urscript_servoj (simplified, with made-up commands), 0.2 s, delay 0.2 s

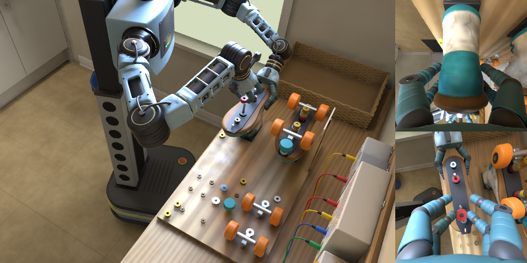R joints 82 70 -67 127 -82 78 -93, 425 -171 297, 21 37 -90, 87 -50 0, 30, tips 19 -23 131, 19 23 131, -19 18 133, -19 -16 133. L joints 67 26 -82 76 -55 61 12, 466 -52 155, -28 -77 -57, 94 -34 0, 66, tips 19 41 131, 19 -41 131, -19 -42 131, -19 42 131. Torso joints 721. Base. Camera 419 -1084 1118, -11 65 -75, 98 19 2
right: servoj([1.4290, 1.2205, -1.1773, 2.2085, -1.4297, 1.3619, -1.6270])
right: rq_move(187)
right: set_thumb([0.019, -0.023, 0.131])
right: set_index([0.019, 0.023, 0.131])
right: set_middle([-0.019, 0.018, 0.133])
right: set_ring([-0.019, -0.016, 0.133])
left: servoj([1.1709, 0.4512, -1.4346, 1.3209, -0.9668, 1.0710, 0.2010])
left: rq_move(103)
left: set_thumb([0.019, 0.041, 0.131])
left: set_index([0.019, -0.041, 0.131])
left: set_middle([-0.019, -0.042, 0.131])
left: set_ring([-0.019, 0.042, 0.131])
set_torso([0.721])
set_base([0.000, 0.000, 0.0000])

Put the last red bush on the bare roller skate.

right: servoj([1.4049, 1.1856, -1.2016, 2.2059, -1.4828, 1.3248, -1.6034])
right: rq_move(186)
right: set_index([0.019, 0.024, 0.131])
right: set_middle([-0.019, 0.013, 0.132])
right: set_ring([-0.019, -0.011, 0.132])
left: servoj([1.1709, 0.4530, -1.4349, 1.3230, -0.9676, 1.0699, 0.2017])
left: rq_move(137)
left: set_thumb([0.019, 0.013, 0.125])
left: set_index([0.019, 0.002, 0.119])
left: set_middle([-0.019, 0.001, 0.119])
left: set_ring([-0.019, -0.002, 0.119])
set_base([0.000, 0.000, 0.0005])
